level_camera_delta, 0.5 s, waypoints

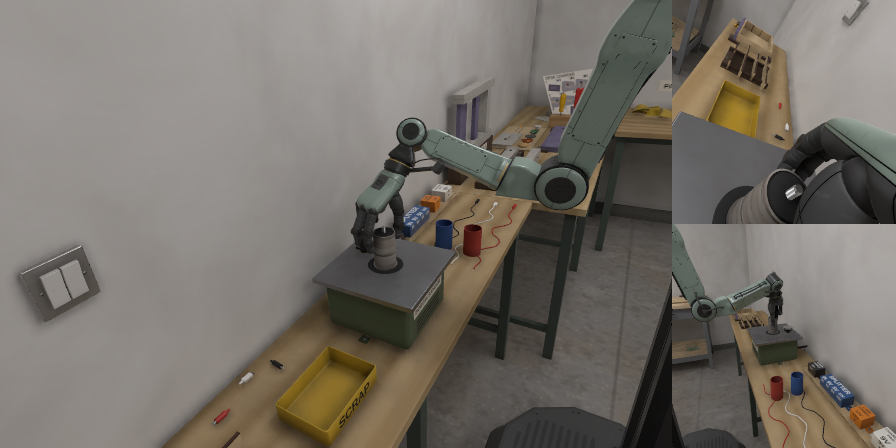R 67 506 919, 0 100 0, -83 0 -56, 74, tips 19 10 149, 31 103 150, 8 103 150, -13 48 80. Camera 1507, -4 44 90, 100 9 0

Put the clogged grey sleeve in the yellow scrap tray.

R504500495500500500496t500501500i500496500m500496500r500501500
